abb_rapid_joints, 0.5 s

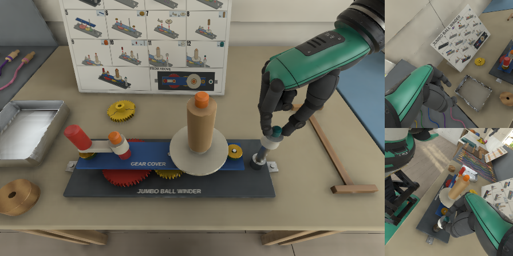R joints 104 67 -71 121 127 -79 -30, 389 -131 136, -20 1 -98, 0 100 1, 5, tips 16 33 125, 16 61 126, 7 45 64, -10 42 58, -22 41 52. L joints 113 90 -48 94 111 -102 -9, 423 443 305, -4 -9 -99, -90 43 0, 15, tips 15 -26 124, 15 -68 126, 6 -44 74, -10 -40 66, -21 -39 60. Torso joints 116. Base. Head 0 34. Camera 218 0 356, 61 0 -79, 0 -100 0
T_ROB_R: MoveAbsJ [104.5,67.2,-70.6,121.3,127.0,-78.5,-30.3], vmax, fine, tool0;
T_ROB_R: g_MoveTo 5.0;
T_ROB_R: Set_thumb [16.4,32.8,124.5];
T_ROB_R: Set_index [15.8,60.7,125.9];
T_ROB_R: Set_middle [6.7,44.8,63.9];
T_ROB_R: Set_ring [-10.5,42.2,57.6];
T_ROB_R: Set_little [-21.8,41.1,52.2];
T_ROB_L: MoveAbsJ [113.3,89.8,-48.5,93.9,110.9,-102.0,-9.3], vmax, fine, tool0;
T_ROB_L: g_MoveTo 15.0;
T_ROB_L: Set_thumb [14.9,-25.7,124.5];
T_ROB_L: Set_index [15.4,-67.6,125.7];
T_ROB_L: Set_middle [6.5,-43.8,73.7];
T_ROB_L: Set_ring [-9.6,-40.1,65.8];
T_ROB_L: Set_little [-21.4,-38.9,59.8];
Set_torso [115.7];
Set_base [0.0,0.0,0.0];
Set_head [0.0,34.4];

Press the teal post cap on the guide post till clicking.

T_ROB_R: g_MoveTo 13.2;
T_ROB_R: Set_thumb [15.7,27.2,124.5];
T_ROB_R: Set_index [15.3,66.8,125.9];
T_ROB_R: Set_middle [6.7,44.3,69.6];
T_ROB_R: Set_ring [-9.4,39.5,61.7];
T_ROB_R: Set_little [-21.3,39.6,54.7];
T_ROB_L: g_MoveTo 15.2;
T_ROB_L: Set_thumb [15.0,-25.7,124.5];
T_ROB_L: Set_index [15.0,-67.2,125.7];
T_ROB_L: Set_middle [6.4,-43.9,73.6];
T_ROB_L: Set_little [-21.0,-39.2,59.1];
Set_base [0.0,0.1,0.0];
